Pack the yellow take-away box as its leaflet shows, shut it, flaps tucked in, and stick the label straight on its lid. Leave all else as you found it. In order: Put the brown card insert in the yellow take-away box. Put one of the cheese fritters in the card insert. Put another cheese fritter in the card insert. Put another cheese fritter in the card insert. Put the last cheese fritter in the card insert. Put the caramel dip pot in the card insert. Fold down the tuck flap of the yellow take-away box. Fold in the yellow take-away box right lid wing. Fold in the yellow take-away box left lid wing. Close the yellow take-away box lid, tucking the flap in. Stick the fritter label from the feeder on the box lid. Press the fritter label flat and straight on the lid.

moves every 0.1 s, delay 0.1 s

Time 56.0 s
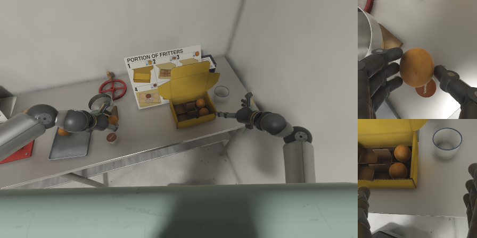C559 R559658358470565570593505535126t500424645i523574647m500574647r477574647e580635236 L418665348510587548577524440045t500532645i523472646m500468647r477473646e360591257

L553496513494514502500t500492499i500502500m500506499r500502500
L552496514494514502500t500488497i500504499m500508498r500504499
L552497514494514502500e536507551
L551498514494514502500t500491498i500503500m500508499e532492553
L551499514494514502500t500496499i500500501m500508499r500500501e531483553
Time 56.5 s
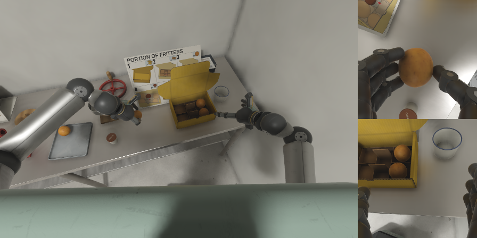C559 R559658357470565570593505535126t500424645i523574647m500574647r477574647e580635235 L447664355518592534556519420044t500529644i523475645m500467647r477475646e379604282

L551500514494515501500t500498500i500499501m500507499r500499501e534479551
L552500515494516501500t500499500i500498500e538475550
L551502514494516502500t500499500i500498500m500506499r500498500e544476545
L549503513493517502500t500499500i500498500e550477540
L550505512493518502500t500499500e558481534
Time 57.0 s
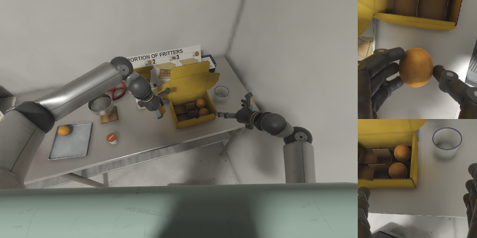C559 R559658357470565570593505535126t500424645i523574647m500574647r477574647e579635235 L475665363522596517530510405044t500530645i523474646m500468647r477475646e399592309

L550508511493520502500t500499500r500499500e565481529
L544510508493520502500i500499500m500504499e567480523
L534509506494517502500e563484514
L522506502495512501500
L508502499t500497499m500505499
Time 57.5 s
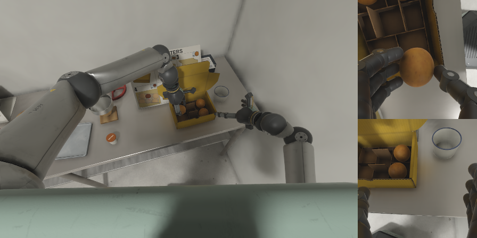C559 R559659357470565570593505535126t500424645i523574647m500574647r477574647e579635235 L501670368519598494492496400045t500531645i523473646m500468647r477473646e437581323

hold
Lt500496499i500501500r500501500
Lt500495499m500506499
L500500499t500494499i500502500m500507499
Li500501500r500501500
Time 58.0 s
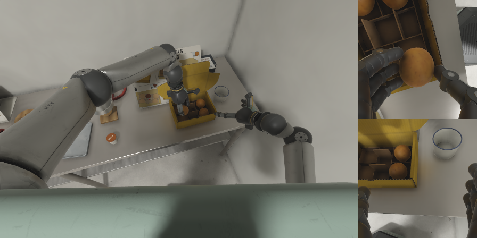C559 R559658357470565570593505535126t500424645i523574647m500574647r477574647e579635235 L502670368519598493490495401045t500531645i523473646m500468647r477474646e438581323

L500503501500499499500t500495499m500506500
L499507504499498498500t500497499i500499500m500505499
L499513504499498498500t500498499r500499500
L499518502500499498500m500505499
L499522500i500499500
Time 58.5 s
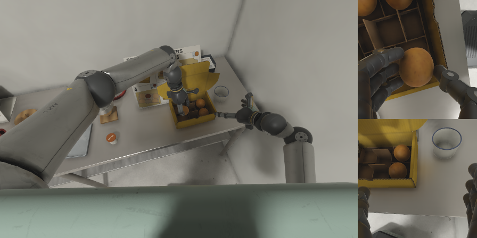C559 R559658357470565570593505535126t500424645i523574647m500574647r477574647e579635235 L503674370521597492492494401045t500530645i523474646m500468647r477474646e441582323

L499523499m500506499
L499520499500499500500t500494499i500501500m500507499r500501500
L499518499t500493499i500502500r500502500
L499513498t500492499m500507499
L499507499t500493499
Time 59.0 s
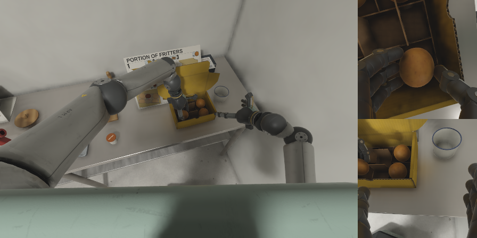C559 R559658357470565570593505535126t500424645i523574647m500574647r477574647e579635235 L503686370522597492493493400044t500530645i523474646m500468647r477474646e448587320

Lt500496499m500506499r500499500
Lt500498499i500499500
Lt500499500m500505499
Li500498500r500499500
Lt500499500r500499500
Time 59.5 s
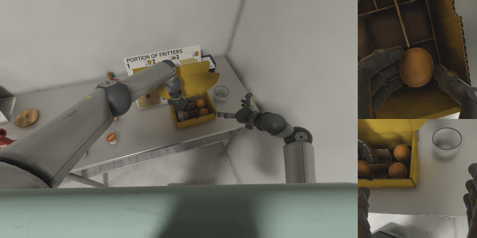C559 R559658357470565570593505535126t500424645i523574647m500574647r477574647e579635235 L503689370522597492493494400045t500530645i523474646m500468647r477474646e450587319

hold
L498499497r500499500
L496499496
Lt500496499m500505499
Li500501500m500506499r500501500
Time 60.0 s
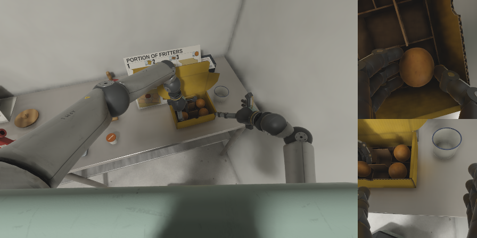C559 R559658357470565570593505535126t500424645i523574647m500574647r477574647e579635235 L502689370522597492493494400045t500531645i523473646m500468647r477473646e448588319

Lt500495499
hold
Lt500497500m500504500
L499499498t500499500m500501500r500499500
L499500498t500501500i500499500m500499500
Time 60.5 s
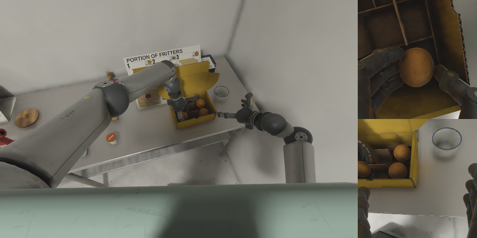C559 R559658357470565570593505535126t500424645i523574647m500574647r477574647e579635235 L502689370522597492493494400045t500531645i523474646m500468647r477474646e448588319

L499501498t500501500i500498500r500498500
Lt500502500m500499500r500498500
Lt500503500i500495500m500497500r500495500
L498497498t500507500i500492500m500494500r500492500
L498495498t500508499i500491500m500493499r500491500
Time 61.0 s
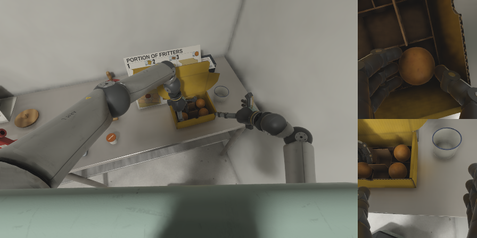C559 R559658357470565570593505535126t500424645i523574647m500574647r477574647e579635235 L502689370522597492493494400049t500533645i523470646m500466647r477470646e449588319

L498488498m500496499
L499468498t500506499
L497453498501498499500t500503500m500501500
L491458496503494499500t500501500e459489505
L482470492504488499500t500499500
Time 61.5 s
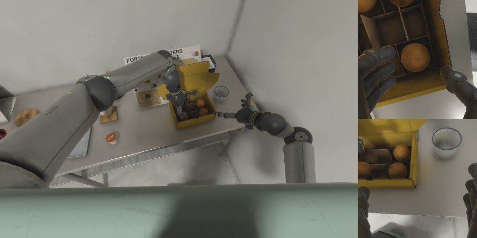C559 R559659357470565570593505535126t500424645i523574647m500574647r477574647e579635235 L501675370523597494495495400062t500541644i523463646m500461646r477463646e439585322

L471483488506482498500
L462493485508480497500
L454497482508480497500
L450497480508481497500
L449497479507483498500e443504467
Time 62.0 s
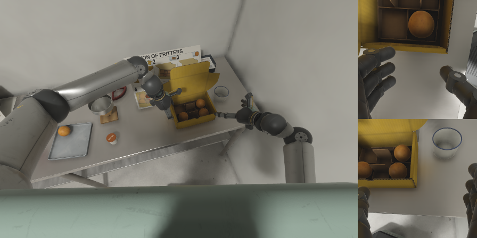C559 R559659357470565570593505535126t500424645i523574647m500574647r477574647e579635235 L483668363525596515529508405061t500540644i523463646m500462646r477463646e406589314

L448498479506484498500e447499465
L448498480506485498500
L449499481505486498500
L448499481505487499500
L448500482505488499500
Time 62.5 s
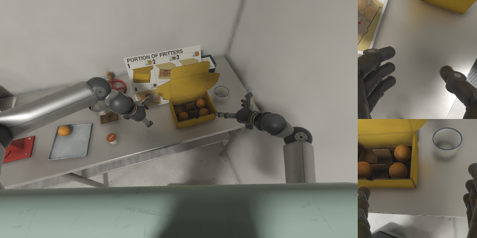C559 R559659357470565570593505535126t500424645i523574647m500574647r477574647e580635235 L451668353521592534558517420060t500540644i523463646m500462646r477463646e373588289

L448500483505488498500
L449500483505488498500e468479457
L449500484505488499500e473476460
L447501484505488499500e477475460
L447501485505488499500
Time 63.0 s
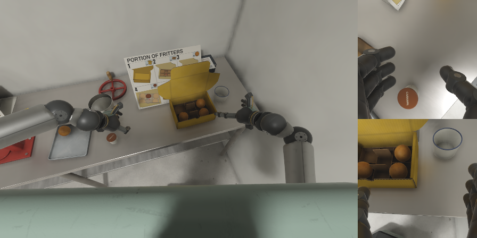C559 R559658357470565570593505535126t500424645i523574647m500574647r477574647e580635236 L425668346514588546573521436060t500540644i523463646m500462646r477463646e359580270

L448501486505489499500
L448502487505489498500
L447503489505488498500
L448503490505488499500
L447504491505488499500
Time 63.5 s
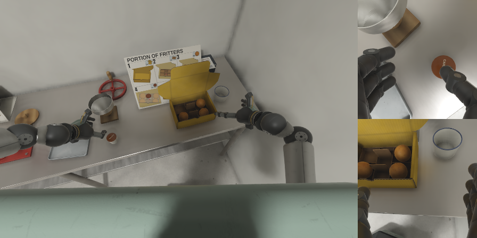C559 R559658358470565570593505535126t500424645i523574647m500574647r477574647e580635236 L392669339504583556588524458060t500540644i523463646m500462646r477463646e350563250

L449504492505489499500
L447505493505488499500
L448506496506488499500
L447507498506488499500
L448508499505487499500
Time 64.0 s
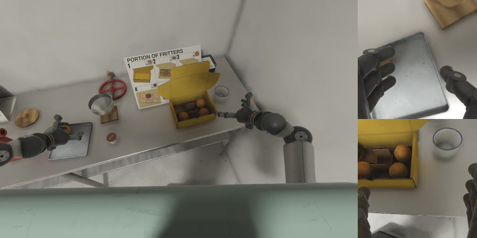C559 R559658358470565570593505535126t500424645i523574647m500574647r477574647e580635236 L366672338494578563595525479060t500540644i523463646m500462646r477463646e349558246

L451507501505487499500
L460506502504490499500
L470505501503492500500
L484502500
hold
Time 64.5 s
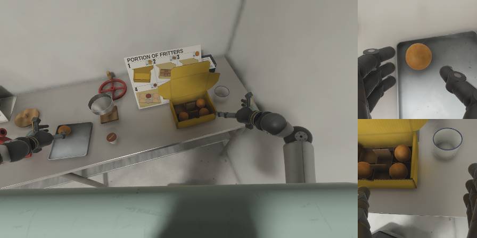C559 R559658358470565570593505535126t500424645i523574647m500574647r477574647e580635236 L343677339483573566597524498060t500540644i523463646m500462646r477463646e350561246

hold
hold
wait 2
L502499500
L503499500
hold
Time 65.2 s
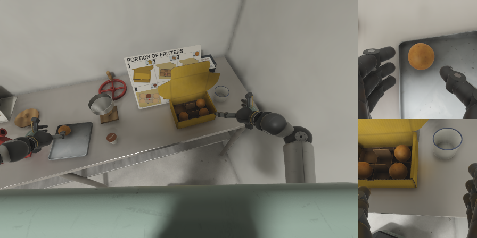C559 R559658358470565570593505535126t500424645i523574647m500574647r477574647e580635236 L343677339483573566597524499060t500540644i523463646m500462646r477463646e350561246

hold
hold
L501505502t500502500i500497500m500498500r500497500
L500513505
L499519508
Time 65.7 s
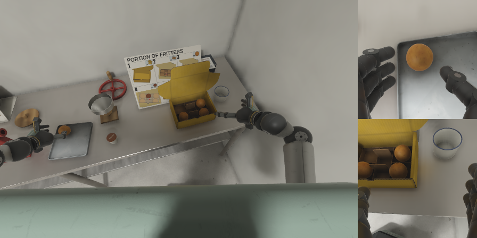C559 R559658358470565570593505535126t500424645i523574647m500574647r477574647e580635236 L344679340483573566597524499061t500540644i523462646m500461646r477461646e350562247

L499522510
L499521510
L499518510e506519513
L499513508e505514512
L499509507
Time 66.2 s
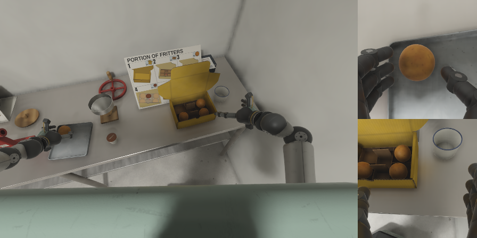C559 R559658358470565570593505535126t500424645i523574647m500574647r477574647e580635236 L343690346483573566597524498064t500542644i523460646m500460646r477460646e353574252

L500505503
hold
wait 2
L500499499
Lt500498500i500502500m500502500r500502500
Lt500495500i500505500m500505500r500505500
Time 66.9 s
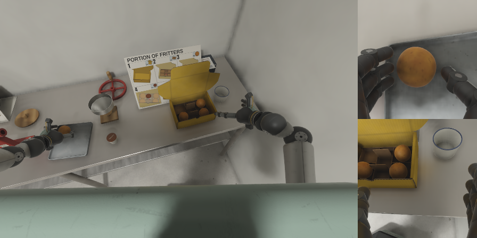C559 R559658358470565570593505535126t500424645i523574647m500574647r477574647e580635236 L342692347483573566597524499064t500542644i523460646m500460646r477460646e354577255

Lt500491500i500509500m500509500r500509500
Lt500493500i500506500m500501500r500506500
Lt500496500i500502500m500502500r500502500
Lt500493499i500502500m500504499r500502500
Lt500489498i500504499m500509499r500504499
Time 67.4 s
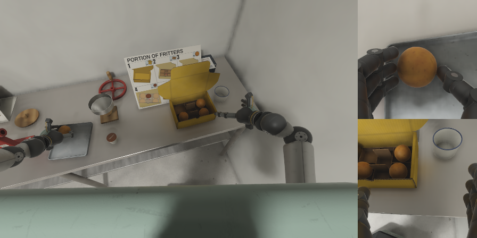C559 R559658358470565570593505535126t500424645i523574647m500574647r477574647e580635236 L342692347483573566597524499053t500535644i523467646m500464646r477467646e354577255

hold
L501497499t500488498i500506499m500512498r500506499
L502487498i500505500m500513498r500505500
L502476497m500514498
L505467495t500489498i500505500m500516498r500504500
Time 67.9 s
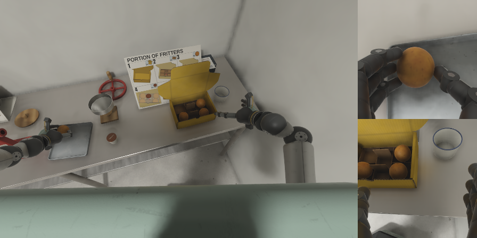C559 R559658358470565570593505535126t500424645i523574647m500574647r477574647e580635236 L342689347483573566597524499048t500530644i523472646m500465647r477473646e353575254

L510463494t500489498
L521471492499500500500t500488498
L533482491497500501500
L543491492496500501500t500491498m500510498
L551495494496500501500t500495499i500499500m500509499r500499500
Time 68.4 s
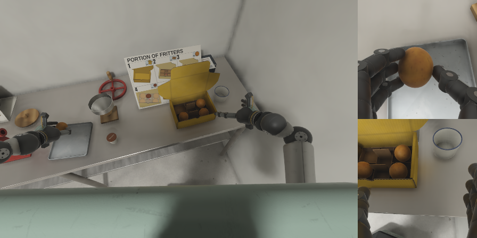C559 R559658358470565570593505535126t500424645i523574647m500574647r477574647e580635236 L356675343482575563597525498044t500528644i523476646m500467647r477475646e350563248

L554496496496499502500t500497499i500498500m500507499
L553495499496499502500t500499500i500497501r500498501
L547495501497500501500m500506499r500498501
L540496502497500501500t500499500r500498500e504518509
L536496503497500501500t500499500i500499500m500505499r500498500e506526504
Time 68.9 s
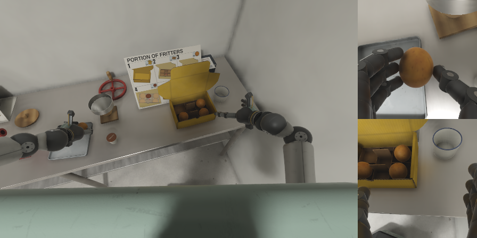C559 R559658358470565570593505535126t500424645i523574647m500574647r477574647e580635236 L380673342479578558596527497045t500530645i523473646m500468647r477473646e351567252

L541496504t500499500i500499500m500504499e511539499
L545496505497500501500m500505499e516551498
L547495507497500501500t500497499m500506499e525560500
L551493509497500501500t500496499i500501500m500507499r500501500e536568502
L552494510497499502500t500494499i500502500r500502500e548573506
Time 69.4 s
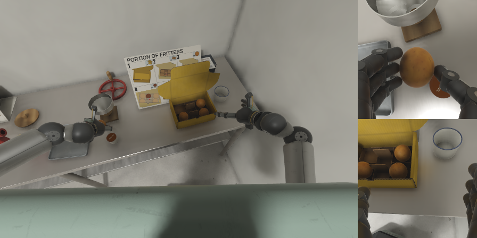C559 R559658358470565570593505535126t500424645i523574647m500574647r477574647e580635236 L403671345479581554596528496045t500531645i523472646m500468647r477472646e358590252

L551494512497499502500m500507499e559570510
L552494513e568563508
L553494513497500501500m500506499e568552509
L552496512497499502500t500496499e556533516
L554494514497499501500t500497499i500499500m500505499r500499500e543518525
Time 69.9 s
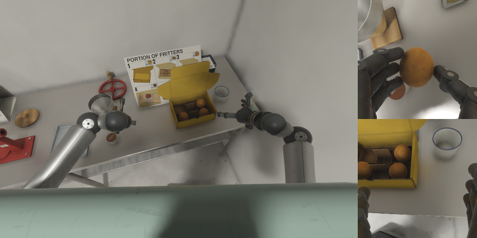C559 R559658358470565570593505535126t500424645i523574647m500574647r477574647e580635236 L431669351476584549595530495045t500530645i523474646m500468647r477474646e390625255

L551495515497500501500t500498499e535509531
L552496516497500501500e535504536
L551497517498500501500t500498500i500499500r500499500
L550496517498500501500t500496499m500506499
L550497518497500501500t500494499i500501500m500507499r500501500
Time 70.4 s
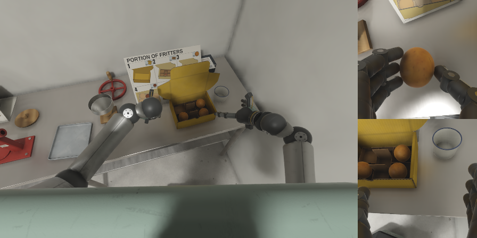C559 R559659357470565570593505535126t500424645i523574647m500574647r477574647e579635236 L460667360473586544594532494045t500531645i523473646m500468647r477473646e412631271

L550498519496500501500t500493499i500502500r500502500
L550499520496500501500t500493499m500508499
L549500521496500501500m500507499
L547502523496500501500t500496499m500506499r500499500
L545504524496500501500t500497499i500499500
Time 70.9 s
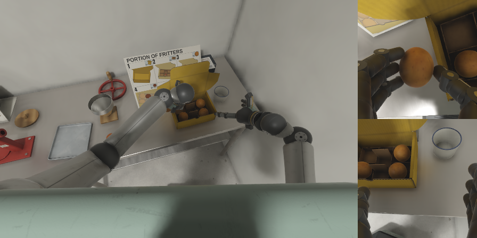C559 R559659357470565570593505535126t500424645i523574647m500574647r477574647e579635235 L487667371470588537593535491044t500530645i523475646m500468647r477475646e435625290

L538506522496499501500t500498499i500498500m500505499
L530506519496499500500t500498500r500499500
L519504513498500500500t500498500r500499500
L507501505m500506499
Lt500496499
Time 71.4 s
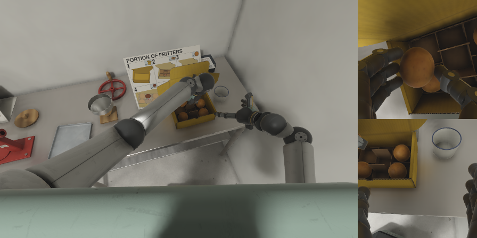C559 R559659357470565570593505535126t500424645i523574647m500574647r477574647e578635235 L504670381467590530592537490045t500532645i523473646m500469647r477473646e457609303

Lt500495499i500501500m500506499r500501500
hold
hold
hold
L498499498
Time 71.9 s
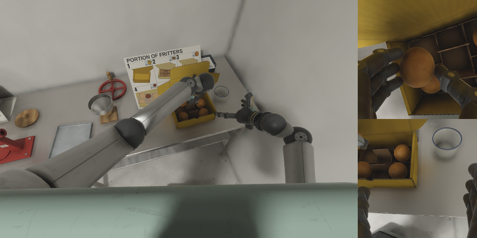C559 R559659357470565570593505535126t500424645i523574647m500574647r477574647e579635235 L504671381468590531593536490045t500531645i523474646m500469647r477474646e457610303

Lt500496499m500505499r500499500
Li500499500
Lt500497499
hold
L499500500t500496499m500506499
L498503501500502499500t500494499i500501500m500507499r500501500
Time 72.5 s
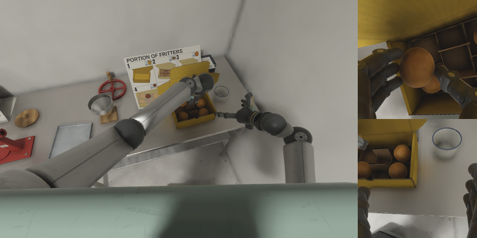C559 R559659357470565570593505535126t500424645i523574647m500574647r477574647e579635235 L504671381468590531593536490045t500531645i523473646m500469647r477473646e456610303

L497507502500503499500t500492499i500502500r500502500
L497514502500503499500m500508499
L497519502t500493499m500507499
L498523501500501500500t500496499m500506499r500499500
L499523500t500498499i500499500
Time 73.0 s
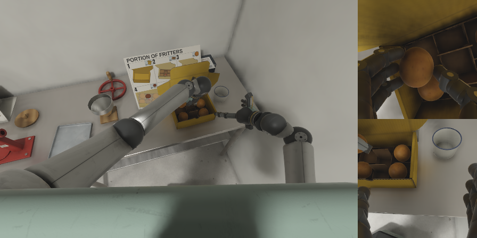C559 R559659357470565570593505535126t500424645i523574647m500574647r477574647e579635235 L503677383470590532593535486044t500530645i523475646m500468647r477475646e456610303

L499521499i500498500m500505499
L499518499t500498500r500499500
L499513498t500498500r500499500
L499507498e505496502
Lm500506499e503496503
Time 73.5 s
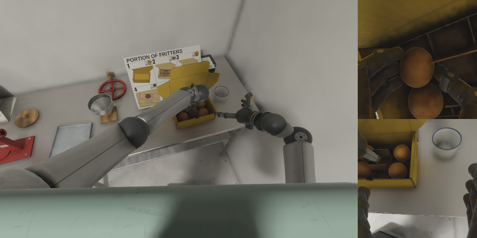C559 R559659357470565570593505535126t500424645i523574647m500574647r477574647e579635235 L503688383470590532592536486045t500531645i523473646m500468647r477473646e460608303

L499500499t500496499
hold
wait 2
Li500501500
Lr500501500
L498498498
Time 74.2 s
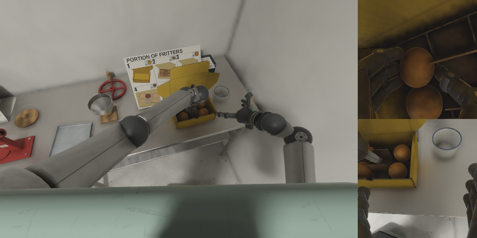C559 R559658357470565570593505535126t500424645i523574647m500574647r477574647e579635235 L503689383470590532592535486045t500531645i523473646m500469647r477473646e460607304

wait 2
Li500499500m500505499r500499500
Lt500497499
L499499499t500498500m500502500
L499500499t500500501i500501500m500501500r500501500
Lt500501500i500500499m500499500r500501500
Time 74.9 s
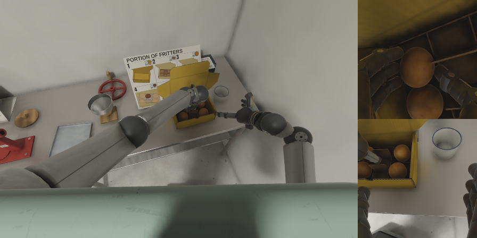C559 R559658357470565570593505535126t500424645i523574647m500574647r477574647e579635235 L503689383470590532592535486046t500531645i523473646m500468647r477473646e460607304

L499501498i500499500r500499500
Lt500502500i500498500m500499500r500498500
L499499498m500499500r500497500
L499498498t500507500i500494500m500495500r500494500
L499497498t500511499i500490500m500491499r500491500
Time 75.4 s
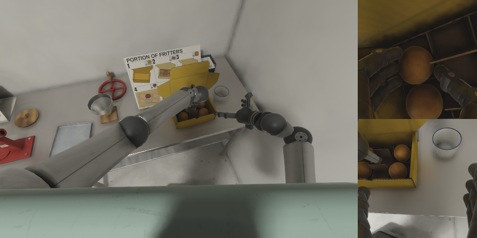C559 R559658357470565570593505535126t500424645i523574647m500574647r477574647e579635235 L503689383470590532592535486050t500533645i523471646m500465647r477470646e460608304

L499486498t500511499r500492500
L500468496t500505499m500497499
L497459494501503499500t500500501m500501500r500496500
L494465492502506499500t500498500m500503500
L488474490503512499500
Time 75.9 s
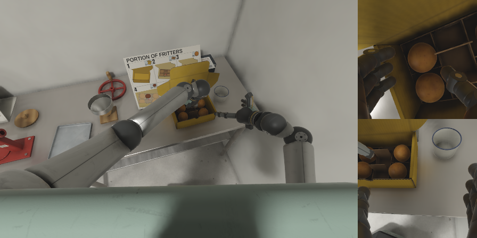C559 R559658357470565570593505535126t500424645i523574647m500574647r477574647e579635235 L502675381473590535592534482063t500541645i523463646m500460646r477462646e451613301

L483480487504520499500t500499500
L477486485505525498500
L475491485505527498500
L475494485506528498500
L476494485506527497500
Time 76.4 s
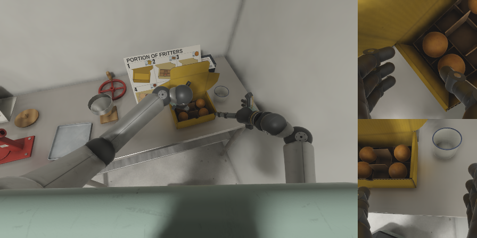C559 R559658357470565570593505535126t500424645i523574647m500574647r477574647e579635235 L492668374496586551577535447061t500540645i523462646m500461646r477462646e426623291

L476495485505527497500
L476495485505528498500
L476495486505527498500
L476495487506527497500
L477495487506527497500
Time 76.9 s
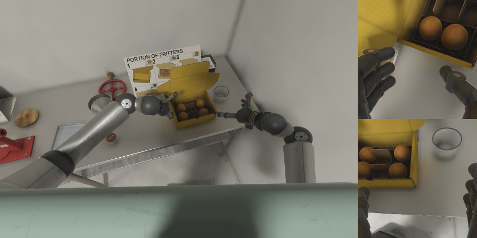C559 R559658357470565570593505535126t500424645i523574647m500574647r477574647e579635236 L481665367524581554547539421061t500540645i523462646m500461646r477462646e403621283

L477495487505526497500
L477495487505526497500
L477495487505527497500
L479495489505525497500
L483496491504520497500
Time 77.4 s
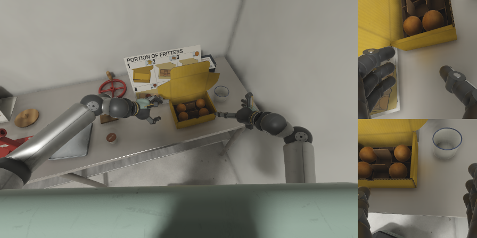C559 R559658357470565570593505535126t500424645i523574647m500574647r477574647e580635236 L469662360553573543506547412061t500540645i523462646m500461646r477462646e381611275

L489497494502513498500
L495498498
hold
L501500499500500500500
hold
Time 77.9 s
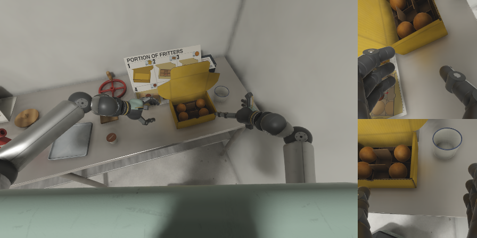C559 R559658357470565570593505535126t500424645i523574647m500574647r477574647e580635236 L465662358561571536493550414061t500540645i523462646m500461646r477462646e376606273

hold
hold
hold
L501500500
hold
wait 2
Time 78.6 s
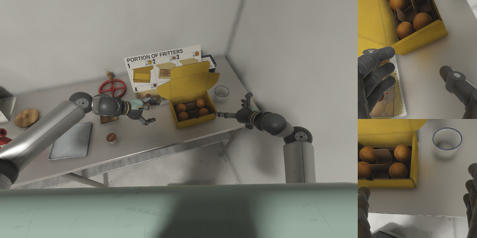C559 R559658357470565570593505535126t500424645i523574647m500574647r477574647e580635236 L466662359561571536493550414061t500540645i523462646m500461646r477462646e376607273

Lt500502501i500496501m500499501r500496501
Lt500511503i500483502m500490502r500483502
Lt500521503i500462499m500477502r500463499
Lt500530500i500444485m500470500r500444485
Lt500527498i500458485m500474498r500458485
Lt500519497i500472484r500472484
